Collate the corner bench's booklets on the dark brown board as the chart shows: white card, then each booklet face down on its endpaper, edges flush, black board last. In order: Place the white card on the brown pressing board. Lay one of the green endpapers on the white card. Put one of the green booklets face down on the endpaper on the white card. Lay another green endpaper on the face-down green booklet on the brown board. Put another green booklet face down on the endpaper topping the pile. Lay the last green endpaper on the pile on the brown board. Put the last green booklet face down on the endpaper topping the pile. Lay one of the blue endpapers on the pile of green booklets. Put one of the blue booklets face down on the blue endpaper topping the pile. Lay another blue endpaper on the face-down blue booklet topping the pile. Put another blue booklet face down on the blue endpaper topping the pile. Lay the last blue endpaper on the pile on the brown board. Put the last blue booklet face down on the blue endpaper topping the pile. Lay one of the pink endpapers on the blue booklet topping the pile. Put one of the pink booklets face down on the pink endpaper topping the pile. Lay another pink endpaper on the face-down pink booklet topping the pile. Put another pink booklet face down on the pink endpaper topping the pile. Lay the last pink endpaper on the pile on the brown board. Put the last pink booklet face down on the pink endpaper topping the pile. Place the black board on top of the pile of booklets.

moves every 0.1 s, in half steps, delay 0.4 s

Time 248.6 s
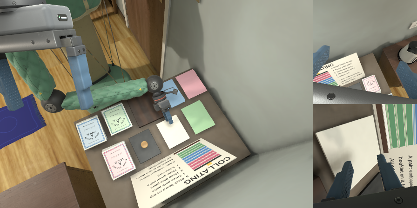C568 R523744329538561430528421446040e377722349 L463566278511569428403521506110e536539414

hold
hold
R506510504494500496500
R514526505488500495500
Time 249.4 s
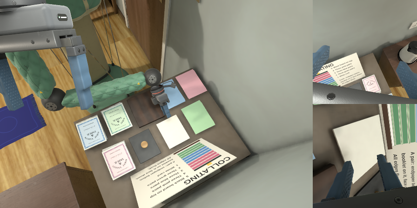C568 R521743335537563431530422445040e377724351 L463566278511569428403521506110e536539414

R500518498
R502508496
R505502490
R507500488
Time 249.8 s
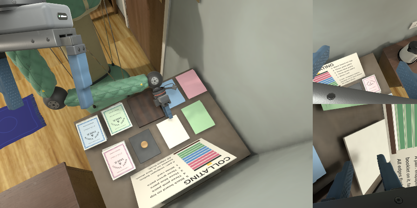C568 R524751335539556427526417450040e378724353 L463566278511569428402521506110e536539414

R505496490
hold
R500496500
hold
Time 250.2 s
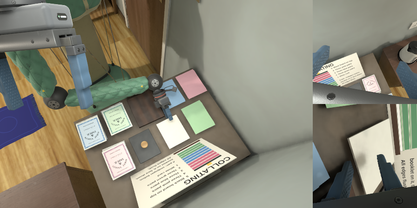C568 R525754334539556427526417450040e378724353 L463566278511569428403521506110e536539414

R500494502498500498500
R500478502490500495500
R500462500479500491500
R500458498477500489500
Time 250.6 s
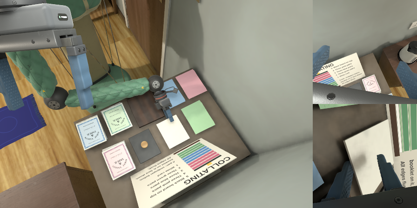C568 R526754332539556427526417450040e379724353 L463566278511569428402521506110e536539414

R500462498479500489460
R500476500488500493500
hold
hold
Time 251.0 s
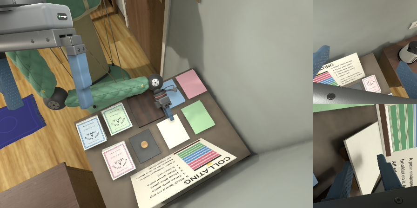C568 R526748332542545421522411460040e379724352 L463566278511569428403521506110e536539414

R498494502
R492472506492500496500
R483448513486500493500e495494486
R473436524479500489500e487494485
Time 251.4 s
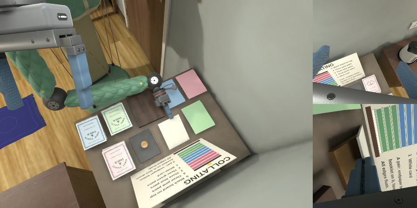C568 R526746332543540419519408465003e378723351 L463566278511569428403521506110e536539414

R466440530479500489500
R451464545483500491500
R437492556490502495500
R421512577494502496500e447520525
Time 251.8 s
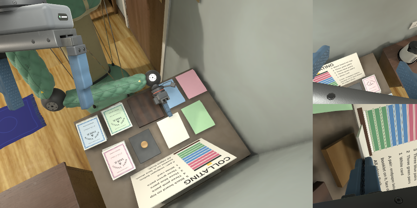C568 R523737334545531416515405473003e376723349 L463566278511569428402521506110e536539414

R407520590496504498500e440522530
R400524594496504498500e436522534
R407522588496504498500e440520538
R422520573496504498500e452516533
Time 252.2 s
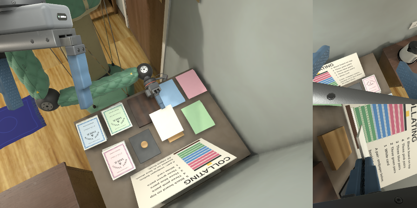C568 R510734346546522414510402480003e366726352 L463566278511569428403521506110e536539414

R439516558e464512526
R468508532e485506513
R489502513
hold
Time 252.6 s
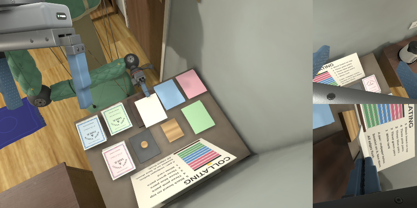C568 R491739363544520412509402482003e352730360 L463565278511569428403521506110e536539414

hold
R500510504496500498500
R498522506494500498500
R496532506492500496500
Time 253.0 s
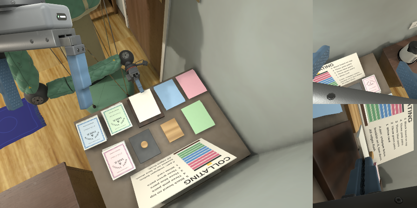C568 R487741367543519412508402483003e350731361 L463566277511569428402521506110e536539414

R498532506494500496500
R498530504496500498500
R500522502
R500512502
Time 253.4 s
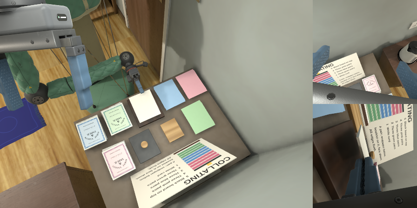C568 R487745368543516411507401486003e349731362 L463566278511569428403521506110e536539414

hold
hold
hold
R498498502500500500514
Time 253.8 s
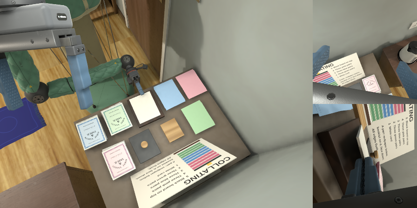C568 R487750368544514411506401488003e349732364 L463566278511569428403521506110e536539414

R498498502500500500511
hold
R500496502
R500498502510500505500e506498496
R500500502529500514500
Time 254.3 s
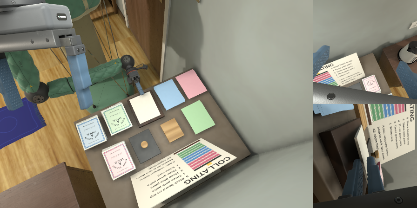C568 R487750368544514411506401487015e349732364 L463566278511569428403521506110e536539414

R498502504545500521500
R498504506556500527500e503506514
R495500512548500523500
R491496519531500516500
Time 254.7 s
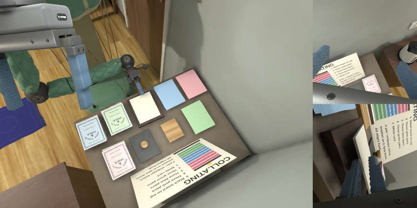C568 R487751368543524413511403479014e349732364 L463566278511569428403521506110e536539414

R487486517517500509500
R482464505512500505500
R480448495510500503500
R477440489508500504500
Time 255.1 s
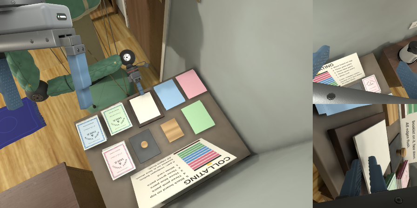C568 R486751369537555425524416451014e348733366 L463566278511569428403521506110e536539414

R481450491e503492482
hold
hold
R500498502
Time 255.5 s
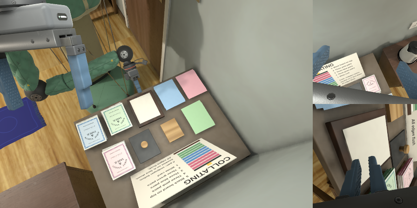C568 R482742370534564431528423443014e347733367 L463566278511569428403521506110e536539414

hold
R516496495506500502540
R547496481516496505540
R578492467526494506540
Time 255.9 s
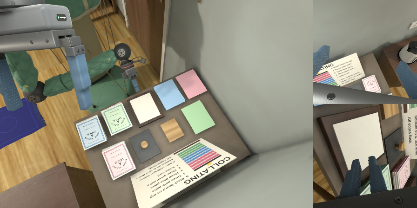C568 R481739369534564431528423443014e347732365 L463566277511569428403521506110e536539414

R596492458532492506540
R609492453538490506540
R615490451541490508540
R615488453540492506500
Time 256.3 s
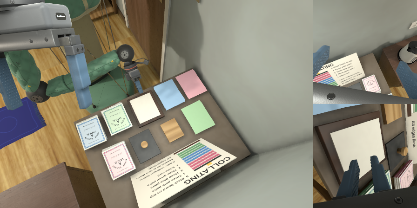C568 R487739366534570437531428437030e350732365 L463565278511569428403521506110e536539414

R609490453538492506500
R603494456538494504500
R598500458536496504500
R598506458534496504500
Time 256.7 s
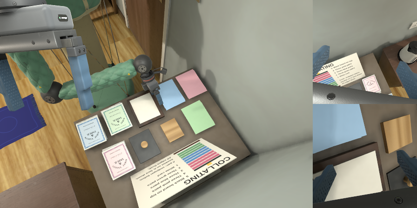C568 R510738356532586460539450423100e370730363 L463566277511569428402521506110e536539414

R599510456534496504500
R597514456534496504500
R597516456536498504500
R588518461532500502500
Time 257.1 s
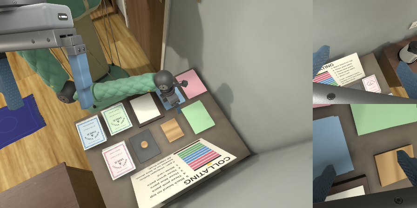C568 R532738346529595486543474414100e392724361 L463566278511569428403521506110e536539414

R578516465528500502500
R564514470522500503500
R549510477516500501500
R529506484510500501500
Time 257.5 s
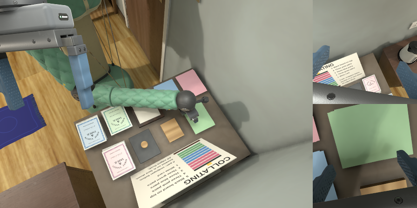C568 R555742336526596514546500411100e419710359 L463566278511569428402521506110e536539414

R511500491504502500500
hold
R494498500
R496498500500500500500
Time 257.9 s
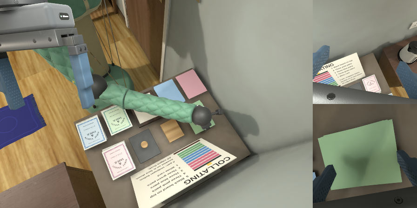C568 R567745331524593527546514412100e433699357 L463566278511569428402521506110e536538415

hold
hold
R498510498
R500522496500502500500
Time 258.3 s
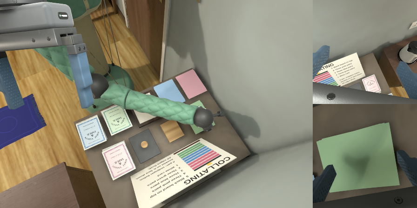C568 R567745331524593527546514412100e433699358 L463565278511569428403521506110e536538415

R500532496500504500500
R500532496
R498532498
R496524502
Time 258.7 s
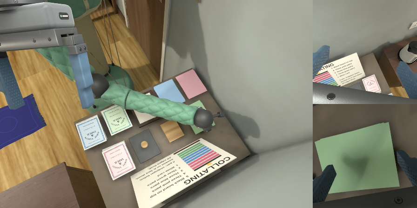C568 R568748331524593527545514412100e434699358 L463566278511569428402521506110e536538415

R493512508
R493500510
R493486508
R493476508
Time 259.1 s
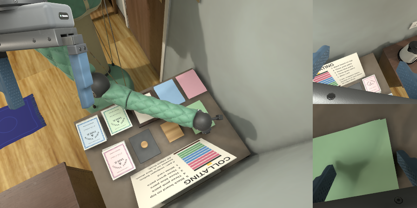C568 R568755330524593527544514411100e434698358 L463566278511569428402521506110e536538415

R489480517
R486490525
R486496527
R487494523
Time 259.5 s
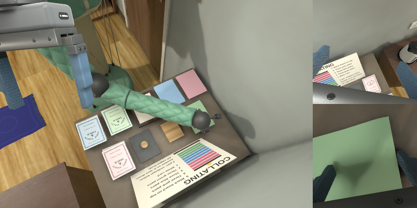C568 R567754332524593527544514411100e433700359 L463566278511569428402521506110e536538415

R493490508
R498486496
R500476494496500498500
R498466502490500499460
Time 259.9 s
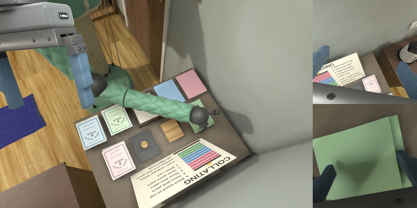C568 R565753337524593527544514411100e430703361 L463566278511569428402521506110e536538415

R487464521474500498460
R478470539458500495460
R473480550445502491460
R473482548439504492461
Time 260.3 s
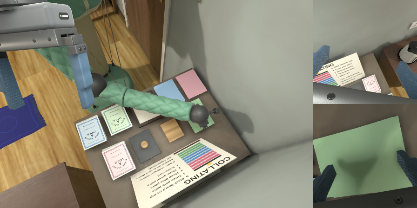C568 R565750336525594525544512411100e430704361 L463566278511569428402521506110e536538415

R473484548433506492500
R475486546431508490500
R479488543433510490500
R479490541437512490500
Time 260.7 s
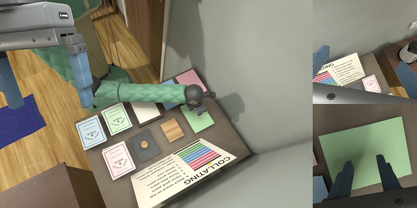C568 R560744346530595488542476413019e419713363 L463565278511569428403521506110e536538415

R482490531447512491500
R485490523461508492500
R491492513480504495500
R494496506492502498500
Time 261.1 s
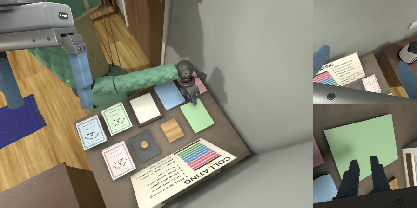C568 R556742354534579449535439429019e414716365 L463566278511569428402521506110e536539414

hold
hold
hold
hold
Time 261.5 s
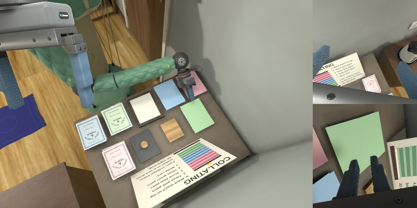C568 R554741358534563430528422443019e412718367 L463565278511569428402521506110e536539414

R496496498
hold
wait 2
R494518504506500502500
R495538510514500505500
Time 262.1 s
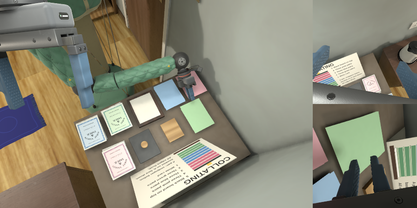C568 R554741358534563430528422444019e413718367 L463566278511569428402521506110e536539414

R493550512516500507500
R495550510512500507500
R496546502508500504500
R500536496
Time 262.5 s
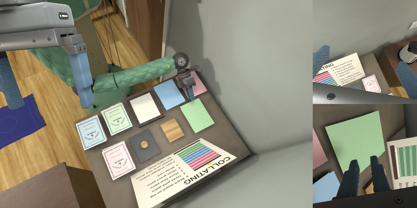C568 R554743358534564431529423442019e412718368 L463566278511569428402521506110e536539414

R501520488
R505506486
R503490488
R500480496498500498500
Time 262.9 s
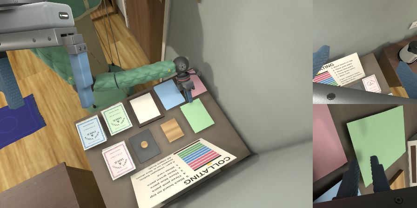C568 R553755359530572438532431435019e412720371 L463565278511569428402521506110e536539414

R498476500486500493500
R498480502475500489500
R496486502479500491500
hold
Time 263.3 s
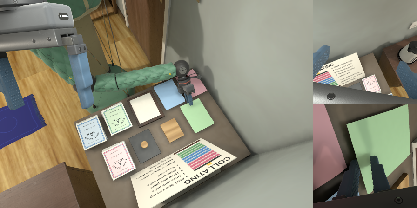C568 R554756357531572438532431435019e412719371 L463566278511569428402521506110e536539414

hold
R498498500500500500480
hold
hold
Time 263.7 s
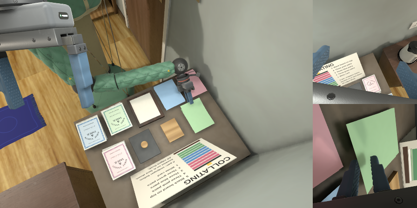C568 R554753357534562429527421445019e411719370 L463565278511569428402521506110e536539414

hold
hold
hold
R500472494488500493500
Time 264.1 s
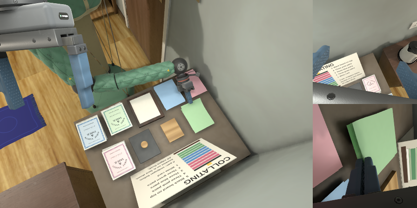C568 R554753357534562429527421445001e412719370 L463566278511569428402521506110e536539414

R503448488475500487500
R505430484467500484500e510482471
R505426484463500482500e512480467
R507424482461500480500e514478467
R507426482463500480500
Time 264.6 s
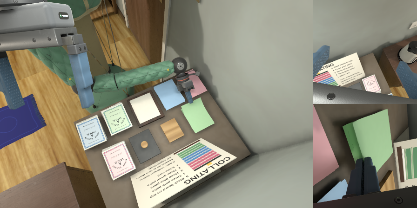C568 R555748356537554424524416452001e411719368 L463566278511569428402521506110e536539414

R505434484467500484500
R501446488475500487500
R486464497486500493500
R468476502
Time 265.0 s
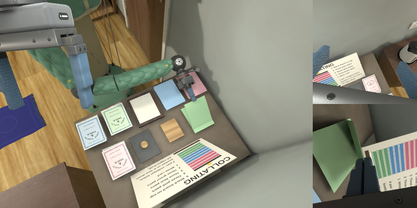C568 R556735353542530414513405473001e412716363 L463566278511569428402521506110e536539414

R440486510
R417488513e442518475
R397490518e426522474
R389490517e418522477
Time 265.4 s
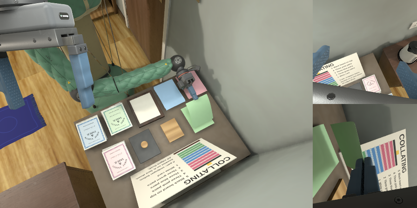C568 R555726351544514411506401487001e413714359 L463566278511569428402521506110e536539414

R385494519e415520479
R383496521500502500500e413518481
R377498522502502502500e407518484
R369500522506502504500e399516486
